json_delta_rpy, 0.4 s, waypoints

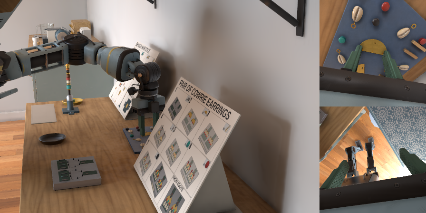R 289 -198 252, 0 0 -100, 0 -100 0, 110. L 549 456 24, 0 0 -100, 68 73 0, 45. Base. Camera 982 -1059 530, -24 94 -26, 97 25 -2

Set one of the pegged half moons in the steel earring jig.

{"left": {"position": {"x": -2.8, "y": -6.4, "z": 19.3}, "rotation": {"roll": 0.0, "pitch": 0.0, "yaw": -2.0}, "grip": 0.37}}
